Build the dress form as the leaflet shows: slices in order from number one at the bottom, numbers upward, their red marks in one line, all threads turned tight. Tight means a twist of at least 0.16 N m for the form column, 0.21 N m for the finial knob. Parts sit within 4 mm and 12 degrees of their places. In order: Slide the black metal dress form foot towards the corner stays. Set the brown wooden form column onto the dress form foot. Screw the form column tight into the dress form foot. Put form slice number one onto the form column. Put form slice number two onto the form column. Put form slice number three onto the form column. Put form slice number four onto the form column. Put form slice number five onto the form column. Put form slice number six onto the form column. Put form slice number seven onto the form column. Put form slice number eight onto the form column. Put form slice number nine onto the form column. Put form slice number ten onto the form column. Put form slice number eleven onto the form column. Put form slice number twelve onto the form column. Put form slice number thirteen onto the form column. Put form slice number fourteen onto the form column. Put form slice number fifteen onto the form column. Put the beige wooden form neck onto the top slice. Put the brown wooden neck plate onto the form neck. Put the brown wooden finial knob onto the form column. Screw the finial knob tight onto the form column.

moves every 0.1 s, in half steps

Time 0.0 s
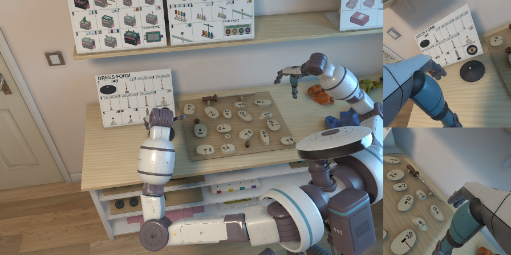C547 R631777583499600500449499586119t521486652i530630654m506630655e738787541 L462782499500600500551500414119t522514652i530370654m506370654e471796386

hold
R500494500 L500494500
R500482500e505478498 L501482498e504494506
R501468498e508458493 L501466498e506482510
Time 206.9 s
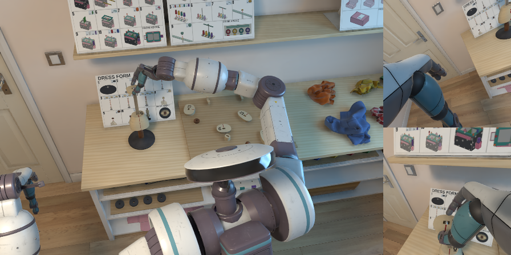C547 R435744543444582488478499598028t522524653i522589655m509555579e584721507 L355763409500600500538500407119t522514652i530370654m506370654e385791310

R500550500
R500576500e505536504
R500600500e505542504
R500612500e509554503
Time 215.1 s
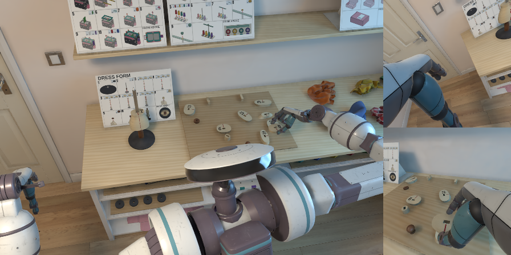C547 R613805540445582487476499597031t521522653i522591655m509554581e698737422 L355763409500600500538500407119t522514652i530370654m506370654e385791310

R378446505m500502498
R379448503
R379446503
R379448503
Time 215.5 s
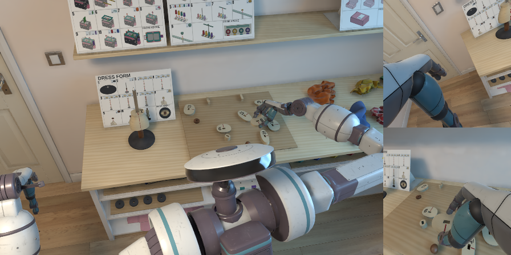C547 R587794541444582486475500597031t521522653i522591655m509556579e694737433 L355763409500600500538500407119t522514652i530370654m506370654e385791310

R378446505
R378446505500498500500
R378446505
R379448503e450498585
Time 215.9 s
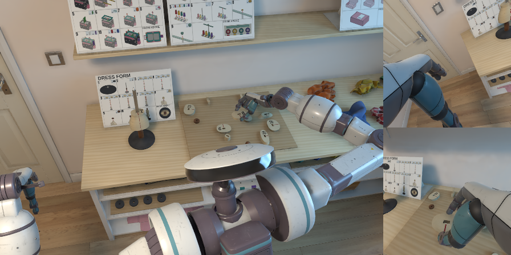C547 R562783542445582485474500597032t521522653i522591655m509556579e686738449 L355763409500600500538500407119t522514652i530370654m506370654e385791310

R379448503
R380444506
R379448503
R379448503502498501500e426482583
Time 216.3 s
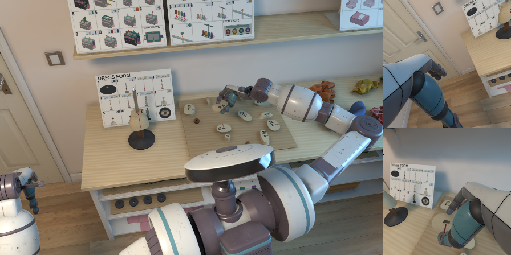C547 R536772543445582485474500597032t521522653i522591655m509556579e673737467 L355763409500600500538500407119t522514652i530370654m506370654e384791310

R379448503
R380446506
R379450503
R379446503500500500500e402472571
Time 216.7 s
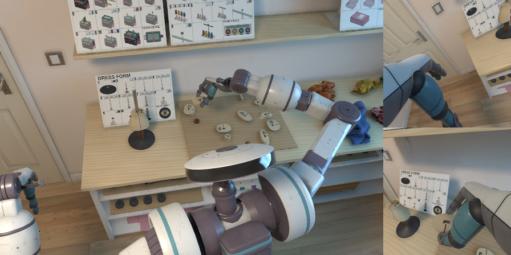C547 R511761544445582485473500596032t521522653i522591655m509556579e655733484 L355763409500600500538500407119t522514652i530370654m506370654e385791310

R379446503e398464565
R380446504
R380446504
R379446503e392468546
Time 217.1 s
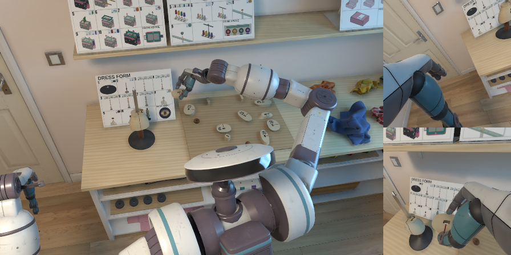C547 R486749545445582484473501596032t521522653i522591655m509556579e633726496 L355763409500600500538500407119t522514652i530370654m506370654e384791310

R379448503e385462540
R383448503502500501500e390466533
R396454503e399472523
R417466502e419476515
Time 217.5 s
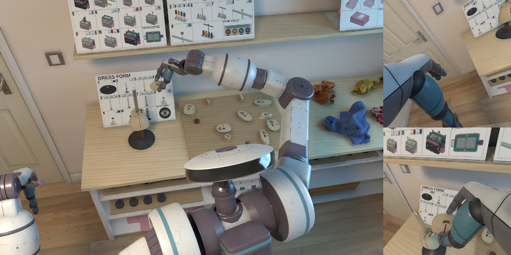C547 R461739545446582484472501596032t521522653i522591655m509556579e610719503 L355763409500600500538500407119t522514652i530370654m506370654e384791310

R453478501
hold
hold
hold
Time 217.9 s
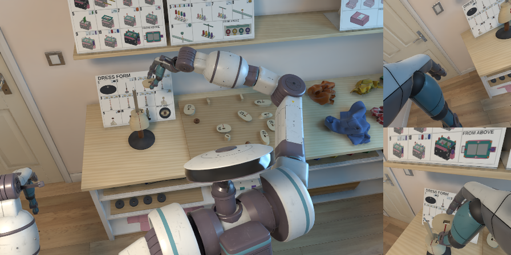C547 R455736545445582485473500596032t521522653i522591655m509556579e604717504 L355763409500600500538500407119t522514652i530370654m506370654e384791310

hold
hold
R497502501
hold
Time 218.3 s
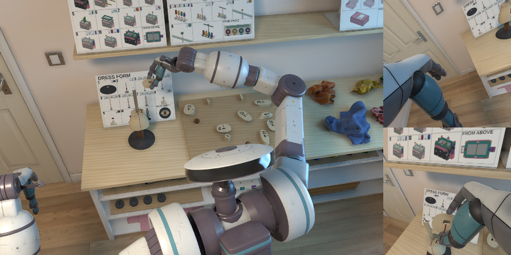C547 R455736545445582485473500596032t521522653i522591655m509556579e604717504 L355763409500600500538500407119t522514652i530370654m506370654e384791310

hold
hold
R470500496
R437500492
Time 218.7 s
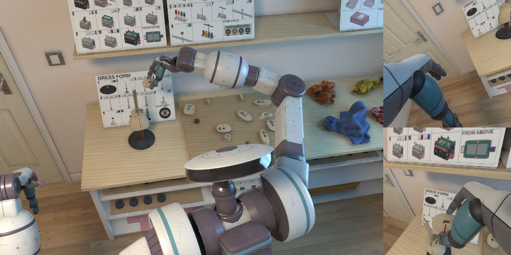C547 R454736546445582485473500596032t521522653i522591655m509556579e602717505 L356763409500600500538500407119t522514652i530370654m506370654e384791311

R418502487498498499500e428494507
R422504488e431490504
R437504492
R458508494
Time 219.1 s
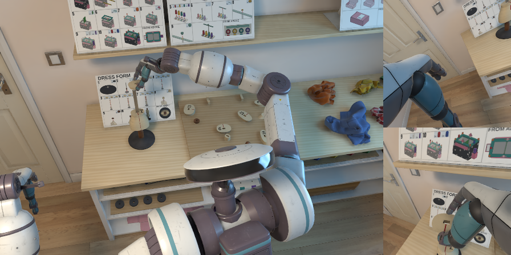C547 R439737543446582483472501596032t521522653i522591655m509556579e587716506 L355763409500600500538500407119t522514652i530370654m506370654e384791310

R478514497
R490522499
R498528499
R500528500
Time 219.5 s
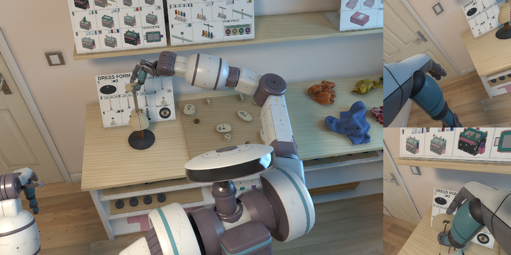C547 R435741543445582483472501596032t521522653i522591655m509556579e585718506 L355763409500600500538500407119t522514652i530370654m506370654e384791310

R500528500
R500530500e504508501
R500548500e506516502
R500566500e505530504
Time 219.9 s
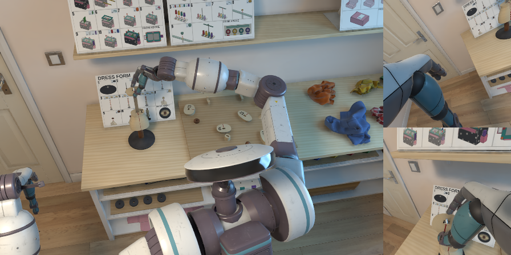C547 R435748543445582484472501596031t521522653i522591655m509556579e586721507 L355763409500600500538500407119t522514652i530370654m506370654e384791311

R500588500e507542504
R500600500e507552504
R498602499e503550503
R501600498e501550503
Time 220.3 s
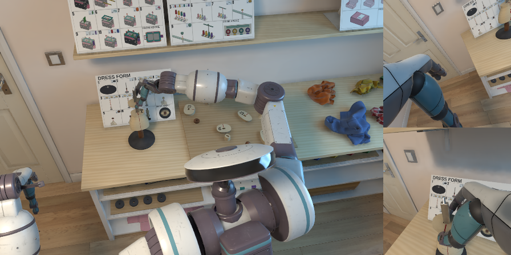C547 R435768543445582483472501596031t521522653i522591655m509556579e586731508 L355763409500600500538500407119t522514652i530370654m506370654e385791310

R499576497e504540501
R501552498e502528501
R498522499t503516498
R498506499
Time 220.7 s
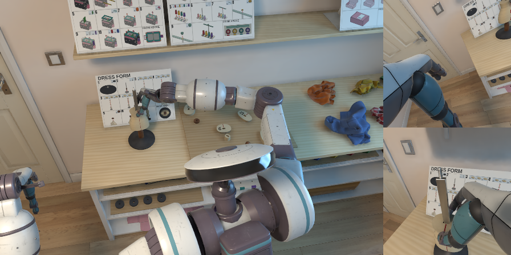C547 R435779543445582483472501596031t522522653i522591654m509556579e587737508 L355763409500600500538500407119t522514652i530370654m506370654e384791311

hold
hold
R498506499t501512499i501489499
Rt500504500i500496500
Rt500499500i500501500
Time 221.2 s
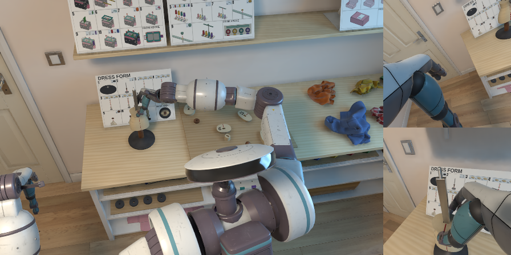C547 R435780543445582484472501596032t522522653i522593655m509556579e587737508 L355763409500600500538500407119t522514652i530370654m506370654e384791310

R502500501
R519476506t500499500
R544454513501504498500t500499500i500501500
R576454517501516498500t500497500i500503500e561472495
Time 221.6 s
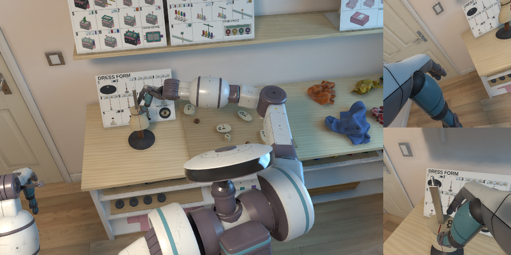C547 R440774544445582485475501597034t522520653i522594655m509556579e590735508 L355763409500600500538500407119t522514652i530370654m506370654e384791310

R600470521501526496500t500494500i500507500m500499504e570472492
R612496519500534494500t500491500i500510500m500500507e575484489
R613514515501542492500t500490500i500511500m500500507e567492489
R613538509499550489500t499490500i500511500m500500508e556502489
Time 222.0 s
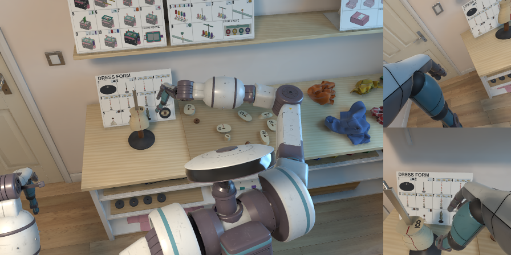C547 R464774549446584501502500600050t522510653i522606655m509555586e606732505 L355763409500600500538500407119t522514652i530370654m506370654e385791310

R610546505499554489500t499489500i500511500m500500506e541502491
R611554502498558489500t500489500i500511500m500499505e530508493
R611558502496560486500t500489500i500510500e516514497
R609556503496564486500m500500502e504512499
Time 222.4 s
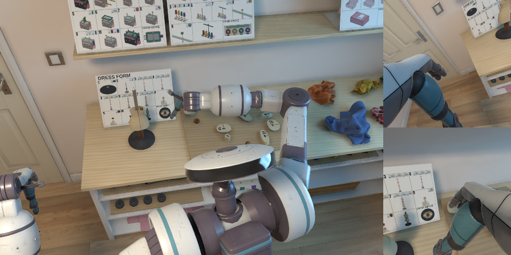C547 R485784550455587517537501593069t522498654i521619655m509554592e614734504 L355763409500600500538500407119t522514652i530370654m506370654e384791310

R608554505494564487500e500512500
R608554505494564487500e500516500
R610556505492564487500e500522500
R608554505491562489500e503524499
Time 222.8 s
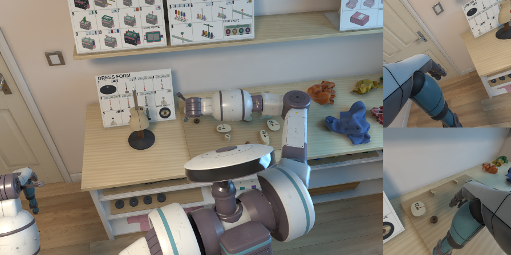C547 R508795551472591530574501567074t521494654i521621655m509555593e616737503 L355763409500600500538500407119t522514652i530370654m506370654e384791310

R610556505491560490500e512528496
R610558505490556492500e522530492
R611556508492552493500e527530490
R609560507492546493500e536528487
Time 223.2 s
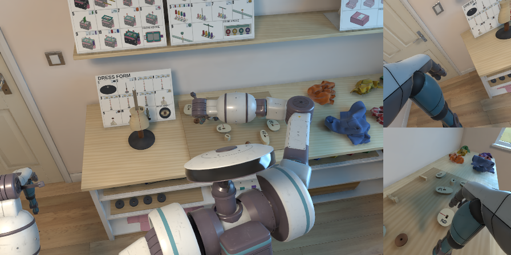C547 R535808553490594533596500529074t521494654i521621655m509555593e622744501 L355763409500600500538500407119t522514652i530370654m506370654e385791310

R601560509493538496500e537526485
R572566505495524496500e525530487
R539566503497514497500e511528493
R515544501
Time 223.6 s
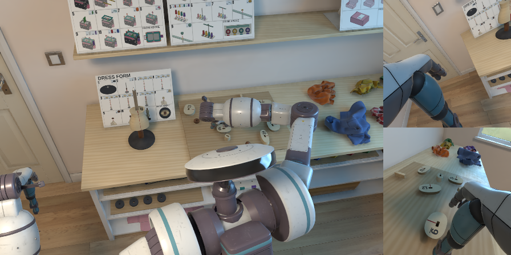C547 R549821554497595530599500513074t521494654i521621655m509555593e627749499 L356763409500600500538500407119t522514652i530370654m506370654e385791310

R503516499
hold
hold
hold
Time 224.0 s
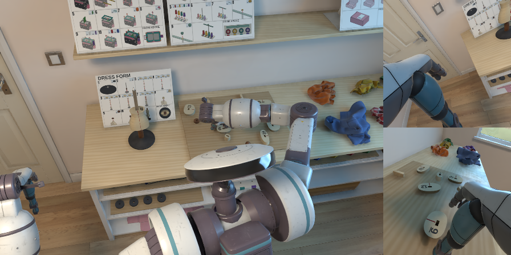C547 R549822553497595531599499513074t521494654i521621655m509555593e627750499 L355763409500600500538500407119t522514652i530370654m506370654e384791310

hold
R501500503
hold
hold
hold
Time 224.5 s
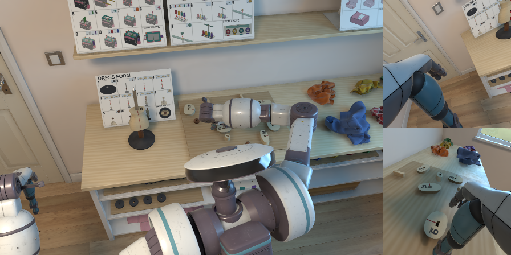C547 R549822554497595531599499513074t521494654i521621655m509555593e627750499 L355763409500600500538500407119t522514652i530370654m506370654e384791310

R502516518t500502500i500497500
R504534531500498500500t500504500i500496500
R504542533i500496500
R504536525t500503500i500496500
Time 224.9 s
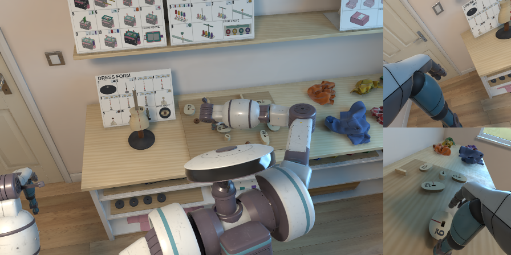C547 R549827559497595530599499513068t522498654i522617655m509555593e626752499 L355763409500600500538500407119t522514652i530370654m506370654e384791310

R504526514t500503500i500496500
R501516504t500503500i500496500
Rt500503500i500496500
Rt500503500i500496500
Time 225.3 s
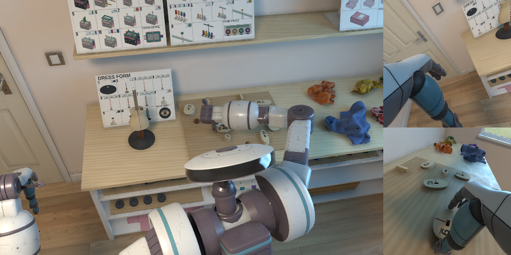C547 R550831561497595530599499513062t522501654i522612655m509555593e625754499 L355763409500600500538500407119t522514652i530370654m506370654e384791310

Rt500503500i500496500
Rt500503500i500496500
Rt500503500i500496500
Rt500503500i500496500
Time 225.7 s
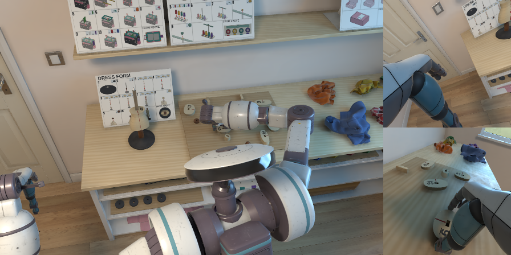C547 R550831561497595531599499513056t522505654i522607655m509555593e625754499 L355763409500600500538500407119t522514652i530370654m506370654e384791310

Rt500499500i500501500
Rt500504500i500496500m500500499
Rt500510500i501490500m500499496
Rt500514500i501486500
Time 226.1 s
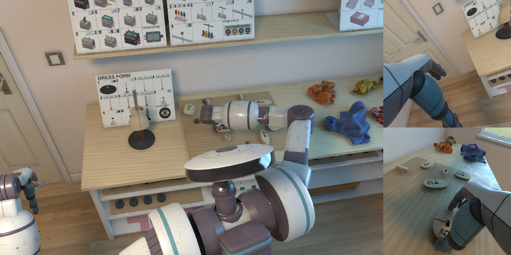C547 R550831561497595531599499513053t522507654i522606655m509554590e625754499 L355763409500600500538500407119t522514652i530370654m506370654e384791310

Rm500500496
Rt500514500i501485499m500500496
Rm500500496
Rt501514500m500500496
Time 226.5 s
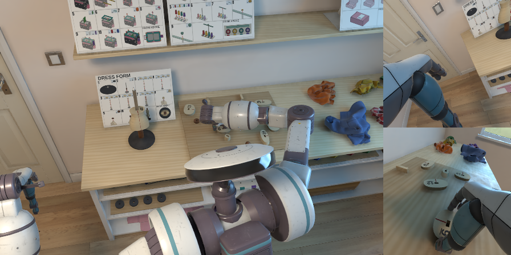C547 R550831561497595531599499513053t521507654i522605655m509554585e625754499 L355763409500600500538500407119t522514652i530370654m506370654e384791310

Rm500500496
hold
Rm500500496
R500496500500498500500
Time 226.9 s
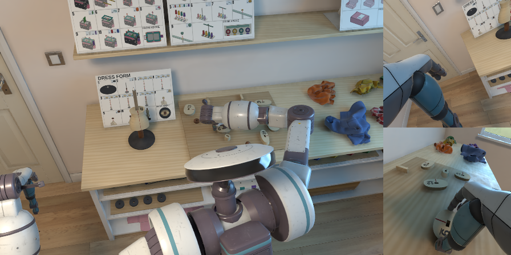C547 R550831561497595531599499513053t522506654i522605655m509554582e625754499 L355763409500600500538500407119t522514652i530370654m506370654e384791310

R500470500500488500500e516476497
R502444501500476500500m500502498e530460493
R497436508500456500500e549456485
R489452513499438502500e558466477
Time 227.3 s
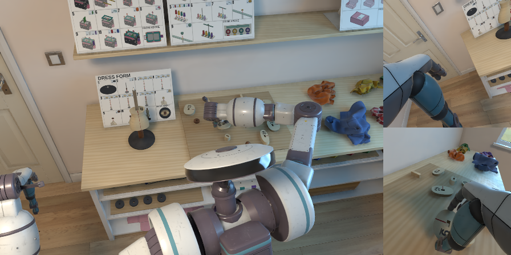C547 R549821561490595529593499537054t522506654i522605655m509556578e631748497 L355763409500600500538500407119t522514652i530370654m506370654e385791311

R482472523499428502500e560472474
R475490532500424500500e553482474
R472500533500424500500e549490474
R470500532501426503500e549488474
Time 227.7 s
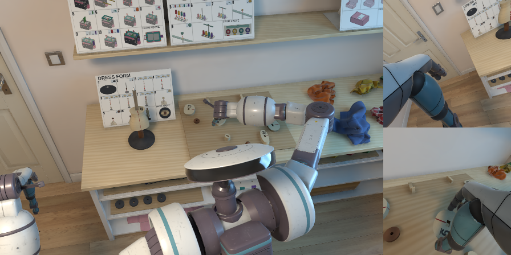C547 R543819567478596519561499579054t522506654i521605655m509556578e641744492 L355763409500600500538500407119t522514652i530370654m506370654e385791310

R473500531501426504500
R473500531501424504500
R472498533499424504500e524492485
R472502533499426502500e511490493
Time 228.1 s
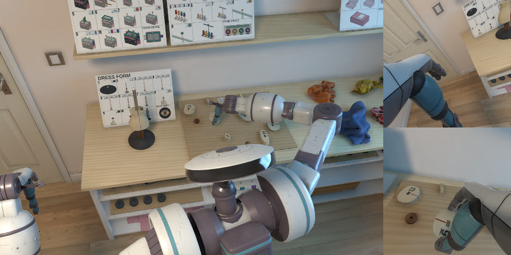C547 R537819572471596505518500598054t522506654i521604655m509556578e648742489 L355763409500600500538500407119t522514652i530370654m506370654e384791311

R472506533501432504500e500492500
R474514527501440504500e489488507
R482522523501446504500e478490514
R489532515499450502500
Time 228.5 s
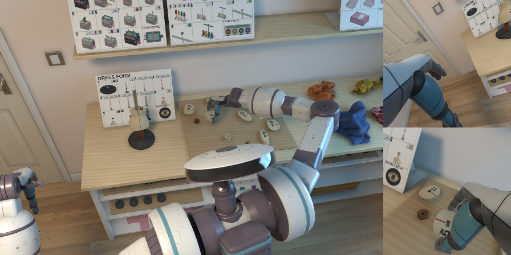C547 R531822578472595491469500595054t522506654i521605655m509556578e645739491 L355763409500600500538500407119t522514652i530370654m506370654e385791310

R497546509499456502500
R498544506501472504500
R501540503
R500522500
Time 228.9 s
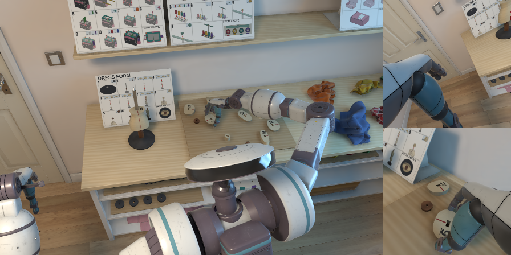C547 R531830579472595486453499588054t522506654i521605655m509556578e642743492 L355763409500600500538500407119t522514652i530370654m506370654e385791310

R501510498500500500500
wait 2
R500500500
hold
Rt500507500i500493500
R500502500t500501500i500499500
Rt500499500i500501500
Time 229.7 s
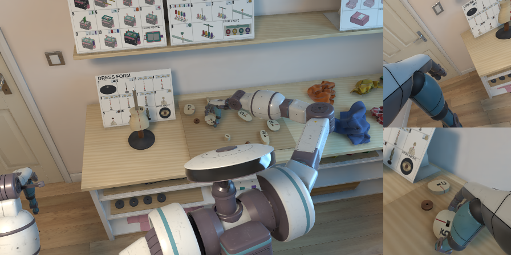C547 R531831578472595486453499588056t521505653i521605654m509556578e642744492 L355763409500600500538500407119t522514652i530370654m506370654e385791310

R500500500
R502486501t500499500i500501500
R505462504i500501500e504480499
R512440508t500495500i500505500m500500501
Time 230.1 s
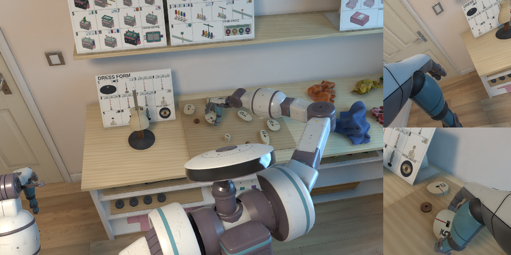C547 R532826579472595486453499588058t521504653i521607654m509556578e643742492 L355763409500600500538500407119t522514652i530370654m506370654e385791310

R523430512t500492500i500511500m500499506
R525446513t500494500i500509500m500498509
R515474507t500498500m500498509
R503496503t500501500m500500507
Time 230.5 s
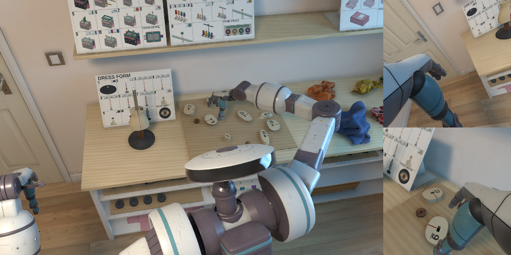C547 R536817580472595486453499588068t521497653i521617655m509554588e646739490 L355763409500600500538500407119t522514652i530370654m506370654e385791310

Rt500502500m500500505
Rm500500504
R501500496499512502500t500502500i500496500
R501502492498532506500t500504500i500495500e516506491
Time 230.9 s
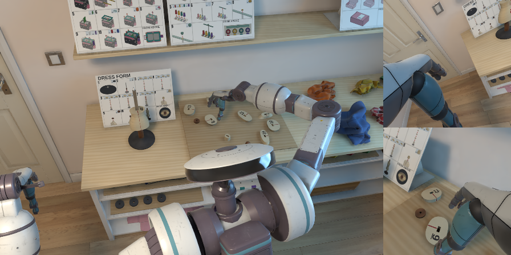C547 R536817580471595487459499591064t521500653i521614655m509554593e646739490 L355763409500600500538500407119t522514652i530370654m506370654e385791310

R499504489497544508500t500504500e525526483
R500506487497552509500t500504500e523548482
R500506487498558512500t500502500i500496500e522564480
R502506488502564513500t500506500i501492500m500500497e514562484
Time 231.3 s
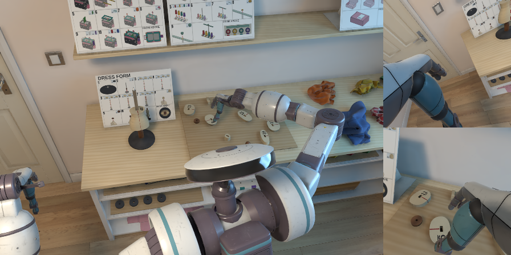C547 R535818579462592496491500600059t522504654i521611655m509554593e651747486 L355763409500600500538500407119t522514652i530370654m506370654e385791310

R500504487504570512500t500499500i500499500m500501500
R496502486506574513500t500499500i500503500m500500501
R494506485506576513500t500498500
R492508485506576513500e454532525
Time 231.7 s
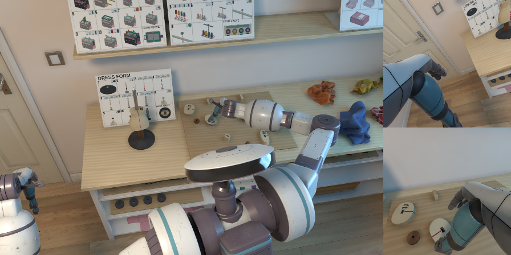C547 R535819577457588521542499591058t522504654i521610655m509554593e649757486 L355763409500600500538500407119t522514652i530370654m506370654e384791310

R493508483509576511500i500501500e439534530
R492508480509572510500e430532533
R488514466509556505500
R488518460506538502500
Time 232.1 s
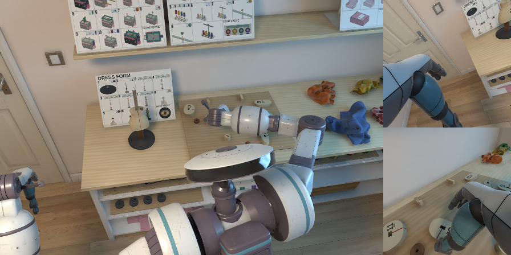C547 R534820573466582546580500560058t522504654i521611655m509554593e637763492 L355763409500600500538500407119t522514652i530370654m506370654e384791310

R493516470503520499500
hold
hold
hold
